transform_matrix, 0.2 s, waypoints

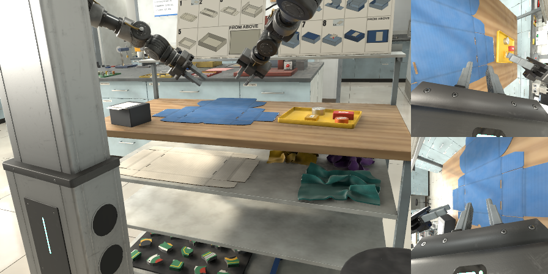R 671 -33 155, 39 65 -65, 32 -76 -57, 30. L 633 129 154, 44 -63 -64, -19 -76 62, 30. Base. Camera -507 -583 331, 81 50 -29, 51 -86 -5
right matrix: 0.863 0.322 0.389 0.671 -0.012 -0.757 0.653 -0.033 0.504 -0.569 -0.650 0.155; gripper: 0.030
left matrix: 0.877 -0.191 0.440 0.633 0.152 -0.759 -0.633 0.129 0.455 0.623 -0.636 0.154; gripper: 0.030
base: 0.000 0.000 0.000

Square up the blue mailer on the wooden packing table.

right matrix: 0.866 0.320 0.383 0.670 -0.009 -0.757 0.653 -0.035 0.499 -0.569 -0.653 0.155
left matrix: 0.868 -0.324 0.378 0.638 0.002 -0.757 -0.653 0.130 0.497 0.568 -0.656 0.154
